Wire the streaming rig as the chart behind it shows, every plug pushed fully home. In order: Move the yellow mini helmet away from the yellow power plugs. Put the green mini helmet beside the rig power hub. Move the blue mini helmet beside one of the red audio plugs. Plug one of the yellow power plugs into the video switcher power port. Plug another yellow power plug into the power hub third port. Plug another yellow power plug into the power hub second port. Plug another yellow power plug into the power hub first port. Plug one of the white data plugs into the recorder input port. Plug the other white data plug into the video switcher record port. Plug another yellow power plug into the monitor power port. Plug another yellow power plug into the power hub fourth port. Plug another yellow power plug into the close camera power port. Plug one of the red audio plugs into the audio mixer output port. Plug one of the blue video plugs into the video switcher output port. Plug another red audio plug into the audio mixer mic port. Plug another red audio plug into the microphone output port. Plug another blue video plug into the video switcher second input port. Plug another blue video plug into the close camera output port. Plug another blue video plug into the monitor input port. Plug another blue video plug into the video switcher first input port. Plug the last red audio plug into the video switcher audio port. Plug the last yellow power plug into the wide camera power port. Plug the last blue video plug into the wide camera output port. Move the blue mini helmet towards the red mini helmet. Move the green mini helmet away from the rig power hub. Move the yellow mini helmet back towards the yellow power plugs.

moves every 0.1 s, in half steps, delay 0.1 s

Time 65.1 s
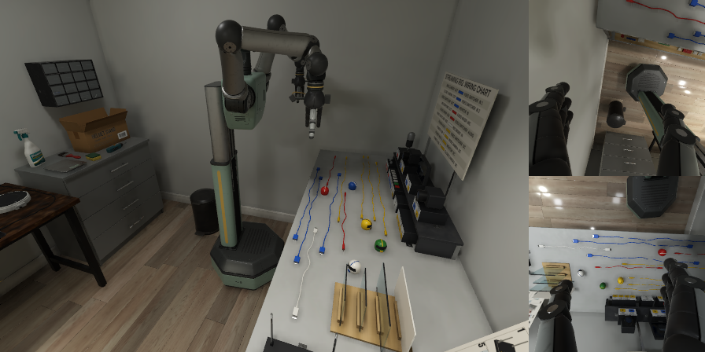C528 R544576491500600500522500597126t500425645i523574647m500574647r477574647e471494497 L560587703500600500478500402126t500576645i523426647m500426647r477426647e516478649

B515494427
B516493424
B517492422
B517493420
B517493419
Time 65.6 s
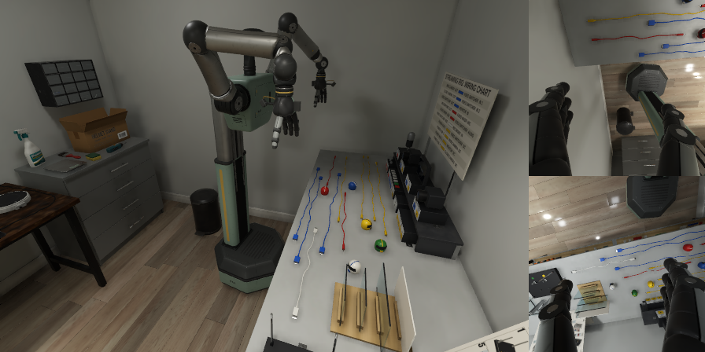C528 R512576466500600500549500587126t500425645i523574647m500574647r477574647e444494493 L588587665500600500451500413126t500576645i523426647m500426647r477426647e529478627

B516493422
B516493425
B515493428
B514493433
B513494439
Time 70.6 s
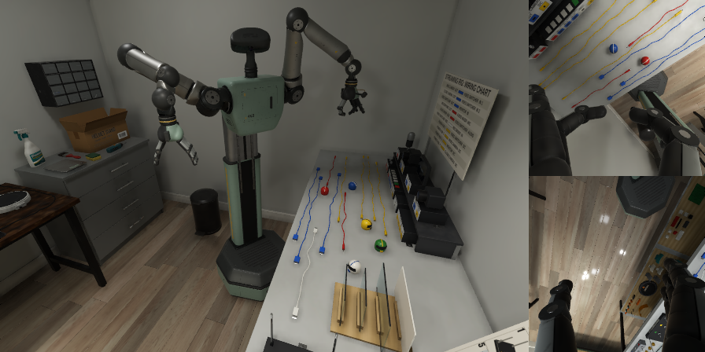C528 R412600476500600500599500512126t500425645i523574647m500574647r477574647e366509532 L607587586500600500415500448028t500525629i523400632m500479630r477400632e537478577

L502500506500498500500t500498499i500498498m500502499r500498498
L502500520507492503500t500499501i500496496m500496502r500496496
L504502546514480505500m500498501
L504502574522466506500i500497498r500497498
L500498599531452509500
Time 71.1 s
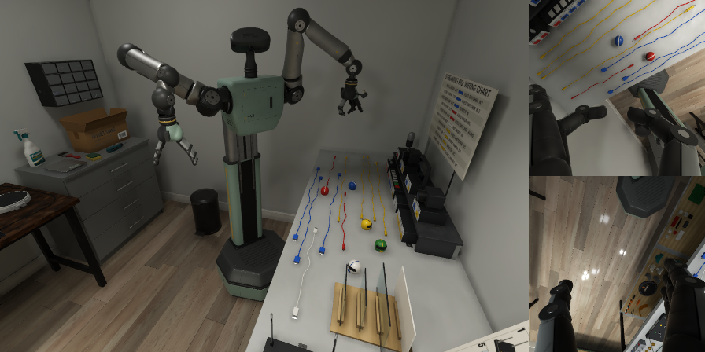C528 R412600476500600500599500512126t500425645i523574647m500574647r477574647e366509532 L607587592497600507421502439025t500523629i523401632m500480630r477401632e538479576

L493490616541442510500i500496497r500496497e537530446
L483476628547432508500i500498498r500498498e542538435
L471458631555424505500e543546437
L460440625560418501500e545552436
L451424609562414497500i500498498r500498498e545560436
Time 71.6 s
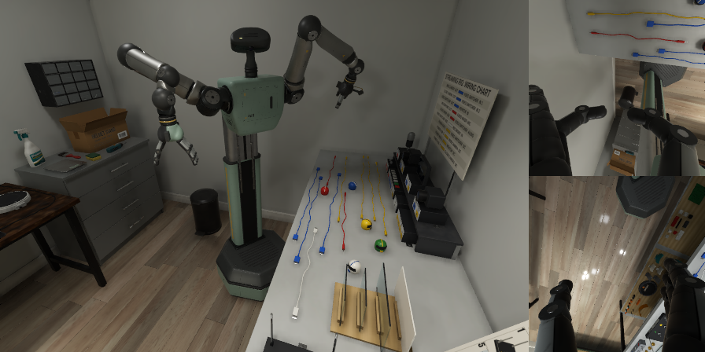C528 R412600476500600500599500512126t500425645i523574647m500574647r477574647e366509532 L602580625475588540470532410026t500522629i523399631m500479631r477399631e548487563

L446414586563416494500i500497497r500497497e543564440
L442410564562420490500e540568442
L446410539559426487500e536568447
L451418518556434485500e531566453
L461432504547446486500e525558462
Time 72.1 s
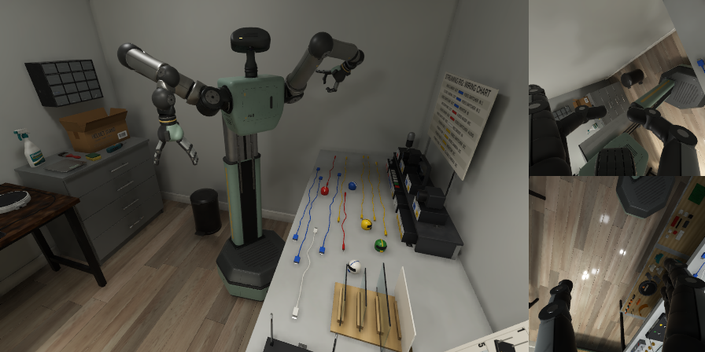C528 R412600476500600500599500512126t500425645i523574647m500574647r477574647e366509532 L587556643446566552536574444026t500522629i523400631m500479631r477400631e559503548

L469446498538456488500e520548473
L478462496527468490500e515538479
L488480497518482494500
L496492501509492499500
L500498503
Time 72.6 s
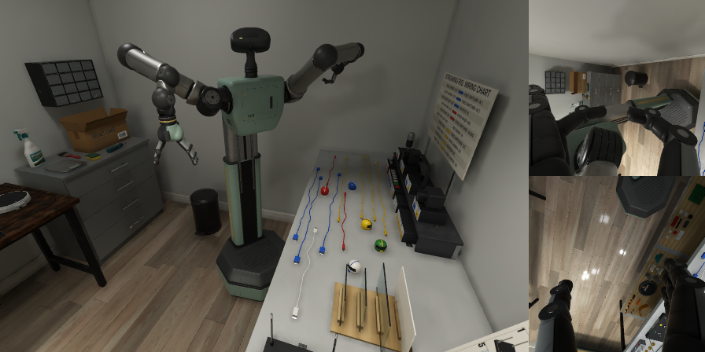C528 R412600476500600500599500512126t500425645i523574647m500574647r477574647e366509532 L580545642436558551556580480026t500522629i523400631m500479631r477400631e563514542

hold
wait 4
L501502502
hold
hold
hold
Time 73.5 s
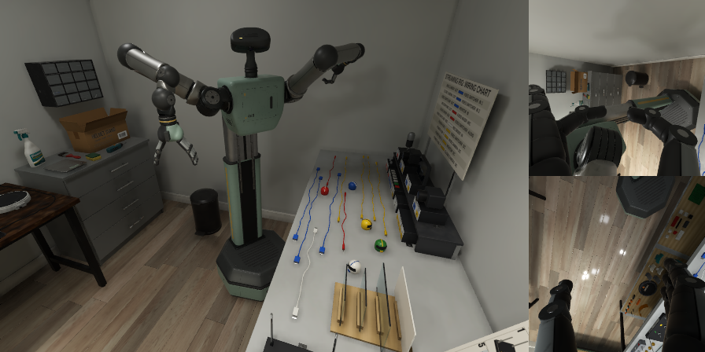C528 R412600476500600500599500512126t500425645i523574647m500574647r477574647e366509532 L580545641436557551556580480026t500522629i523400631m500479631r477400631e564514542

L501500504499498498500
L499500506
L496500508502496499500
L493500510503492498500
L493500510502488496500
L489500513504484495500
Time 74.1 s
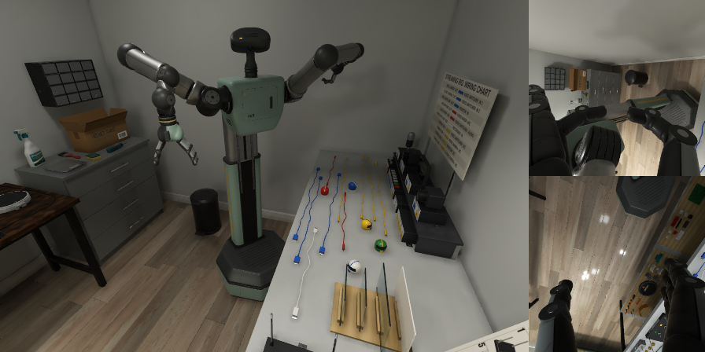C528 R412600476500600500599500512126t500425645i523574647m500574647r477574647e366509532 L579545642435558549558580483026t500522629i523400631m500479631r477400631e565514542

L485500513505482494500
L483500514505480494500
L482500516507476493500e523494515
L480502517509472491500e527496517
L476502518509470491500
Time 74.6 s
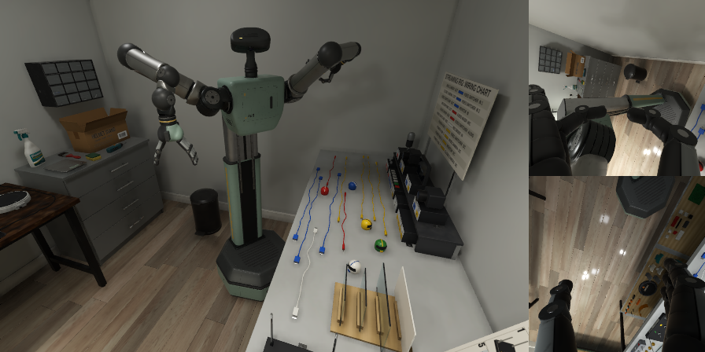C528 R412600476500600500599500512126t500425645i523574647m500574647r477574647e366509532 L575545645430560539565576498026t500522629i523400631m500479631r477400631e570512546

L473502517510466493500
L471502518513462493500
L468504518514460492500
L467504516515458494500e534492530
L464504516516454496500e541496532
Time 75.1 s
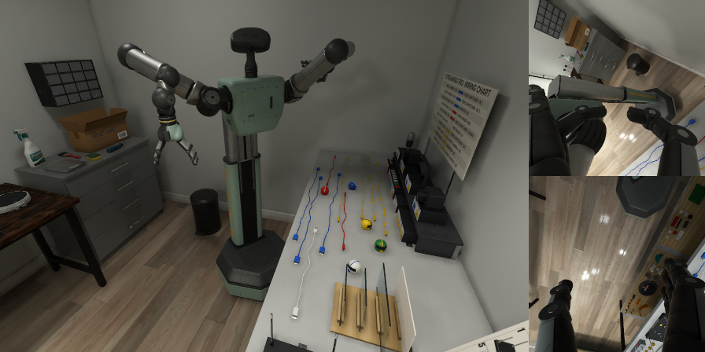C528 R412600476500600500599500512126t500425645i523574647m500574647r477574647e366509532 L567546648425562522566569529026t500522629i523400631m500479631r477400631e578508554

L463504514518452497500e540496538
L462504512519450499500e538494542
L461504511522446499500e540496545
L459504508524442502500
L457506506522440506500
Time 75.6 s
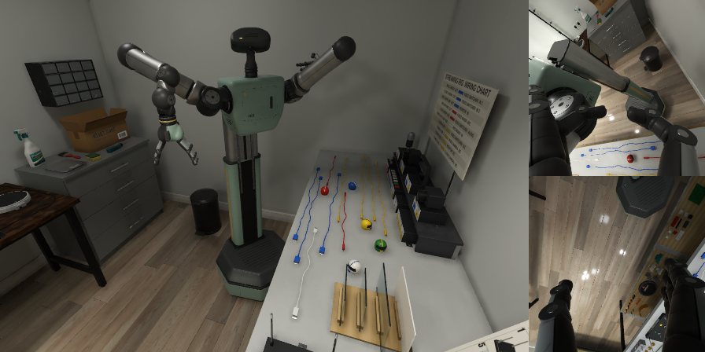C528 R412600476500600500599500512126t500425645i523574647m500574647r477574647e366509532 L557547650423563496544559568026t500522629i523400631m500479631r477400631e589507565

L458506503523438508500
L460504502524438512500
L460504499524436517500
L462504495527432520500
L463504492526430526500
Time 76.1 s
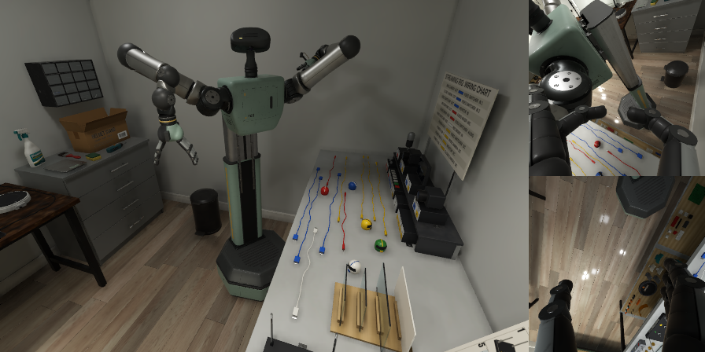C528 R412600476500600500599500512126t500425645i523574647m500574647r477574647e366509532 L546548650429560465490541591026t500522629i523400631m500479631r477400631e599506583

L464504491525430531500e540522572
L467504489525430534500e533522573
L469502485525428539500e529522578
L472502485526428543500e527528582
L477498485524428547500e525534583
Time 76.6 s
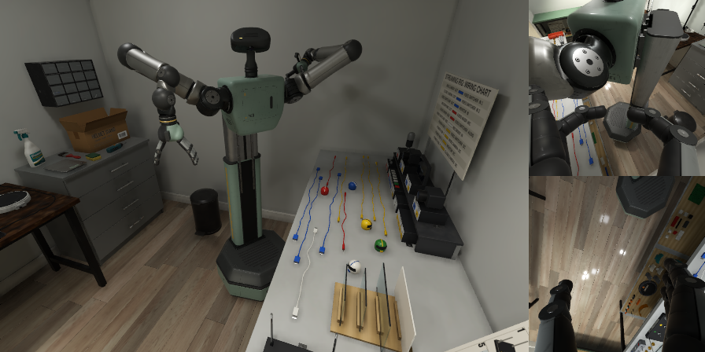C528 R412600476500600500599500512126t500425645i523574647m500574647r477574647e366509532 L537549645447554435426506567026t500522629i523400631m500479631r477400631e608511604

L478496484525426551500e522542585
L482494481526426557500e518548580
L485490479530426565500e517554572
L485484476536422570500e514560574
L489480471540422572500e510566572
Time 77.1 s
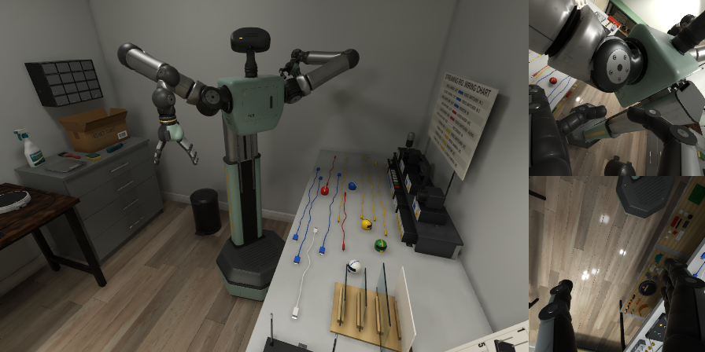C528 R412600476500600500599500512126t500425645i523574647m500574647r477574647e366509532 L533548639473552419413451498026t500522629i523400631m500479631r477400631e614522626

L492478469544422574500e506568570
L497476465550418580500e499570570
L503476463553416580500e492568567
L506478461558412581500
L509482461560412580500
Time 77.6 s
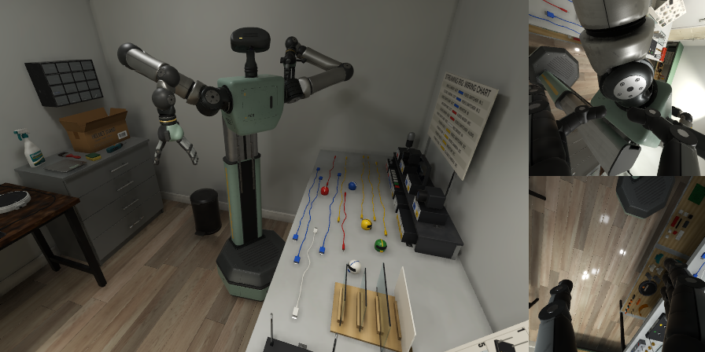C528 R412600476500600500599500512126t500425645i523574647m500574647r477574647e366509532 L532542630487574434494433426026t500522629i523400631m500479631r477400631e614540645

L512486462560412577500
L514488465560412573500
L516488464557412570500
L516486464553416567500e442530576
L519482462550418565500e441520569
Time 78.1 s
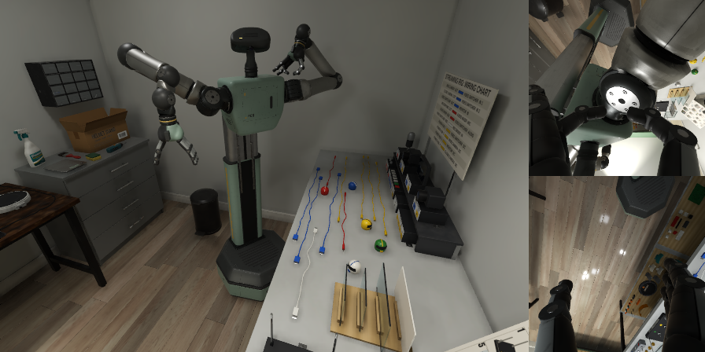C528 R412600476500600500599500512126t500425645i523574647m500574647r477574647e366509532 L535539620468588466583509445026t500522629i523400631m500479631r477400631e604554666

L529474452547418565500e429508569
L547468439543424570500e430498563
L560470432535446566500e463490531
L564480432525476556500e506492495
L560492432516500546500e538498468
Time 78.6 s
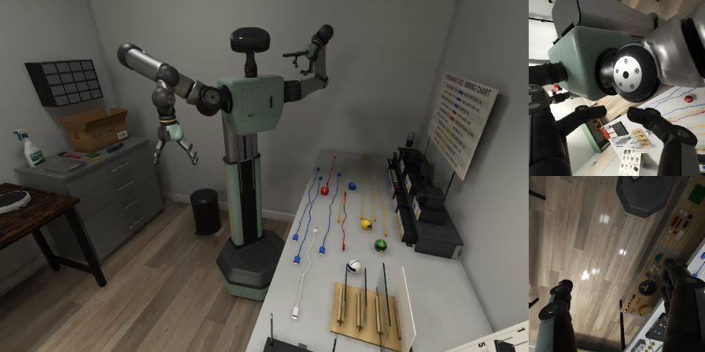C528 R412600476500600500599500512126t500425645i523574647m500574647r477574647e366509532 L545532606436571470567570523026t500522629i523400631m500479631r477400631e589555681

L554502431511512539500e551498454
L546512430510518535500e555498446
L536522427511518532500
L528530426512514531500
L523540426515512531500
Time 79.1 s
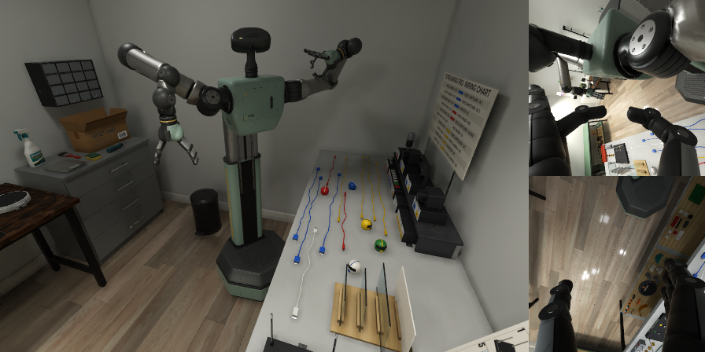C528 R412600476500600500599500512126t500425645i523574647m500574647r477574647e366509532 L558533587411544487539587531026t500522629i523400631m500479631r477400631e602554668

L518550426518512529500
L512558427520510525500
L504568430524508522500
L498574435524506520500
L492580441526506519500e527504439
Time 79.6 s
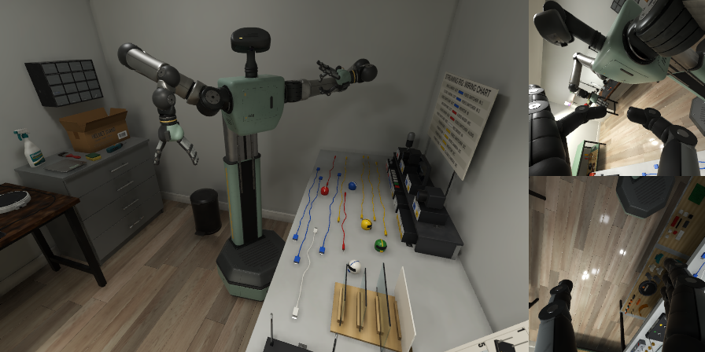C528 R412600476500600500599500512126t500425645i523574647m500574647r477574647e366509532 L563547567402519503519588544026t500522629i523400631m500479631r477400631e614555651

L487588448526506516500e522500442
L481592457527506513500e521500440
L480596465529504509500e518504440
L477600475529504506500e516504439
L476602483530504503500e512502442
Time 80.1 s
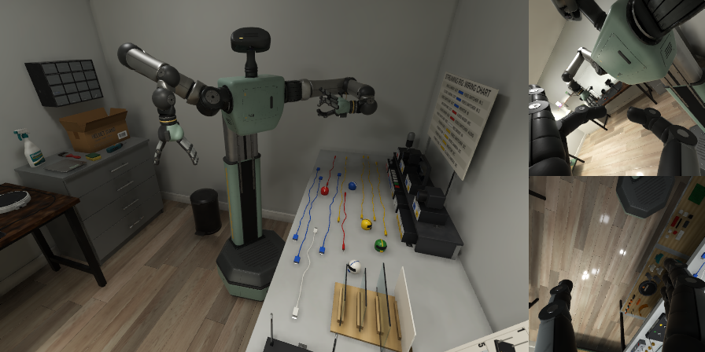C528 R412600476500600500599500512126t500425645i523574647m500574647r477574647e366509532 L559571553401502512510575565026t500522629i523400631m500479631r477400631e620556633

L475604493530504501500e511500443
L475602503528504497500e507502445
L477600512528504495500e506502447
L480600520529504492500e504500448
L480606524529506482500e501496440
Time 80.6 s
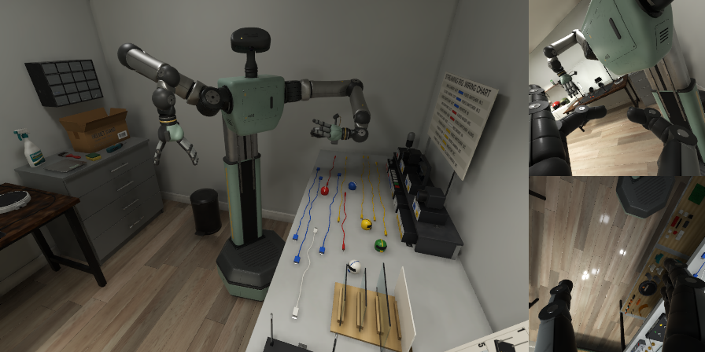C528 R412600476500600500599500512126t500425645i523574647m500574647r477574647e366509532 L553600551401497516512554583026t500522629i523400631m500479631r477400631e623557618

L484612522530506466500e499486437
L491602511527506451500e497474441
L504580499518504443500
L515558489512504442500
L523542481506502444500
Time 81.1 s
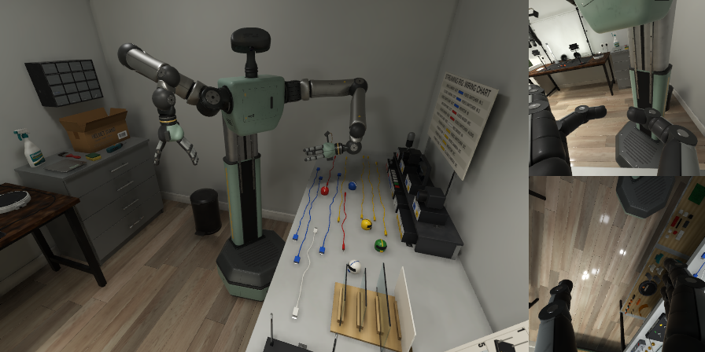C528 R412600476500600500599500512126t500425645i523574647m500574647r477574647e366509532 L551628555406526522529525593026t500522629i523400631m500479631r477400631e622553603

L531530475500500446500
L536520474498500450500
L540514474497500451500
L542508472494498455500e493474487
L543500471493498456500e494478492
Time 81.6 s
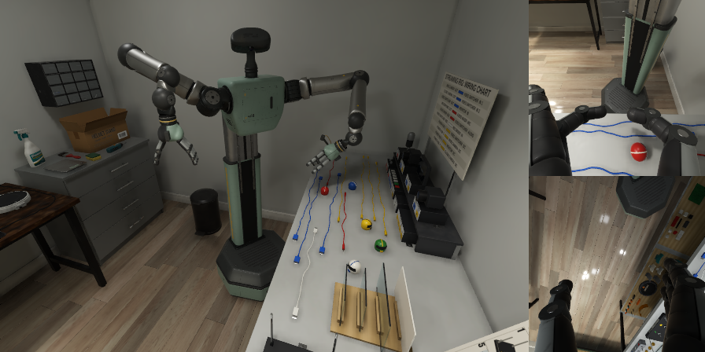C528 R412600476500600500599500512126t500425645i523574647m500574647r477574647e366509532 L560638548429567523536506593026t500522629i523400631m500479631r477400631e620543597

L546496472492498459500
L545492473492498461500
L545488473490498463500
L543486474491498467500
L540484476492498469500e495482494
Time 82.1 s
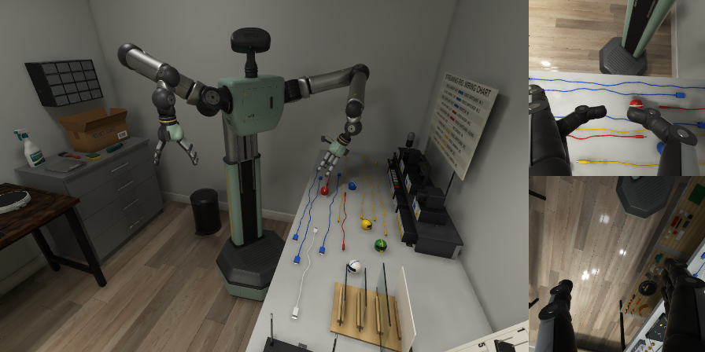C528 R412600476500600500599500512126t500425645i523574647m500574647r477574647e366509532 L574637539459590515535500594026t500522629i523400631m500479631r477400631e618536595

L539482479492496471500e494488492
L536480482491498474500e494484495
L532480482492498476500e494482495
L528480485492498479500e494486495
L525482487493500480500
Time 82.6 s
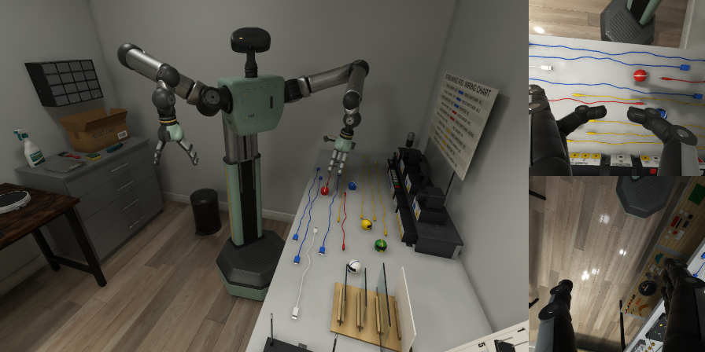C528 R412600476500600500599500512126t500425645i523574647m500574647r477574647e366509532 L585633532484598507532499595026t500522629i523400631m500479631r477400631e617532594

L521482488494500485500
L517484490493498487500
L515488494495498489500
L510490497497500492500
L506492498499500496500
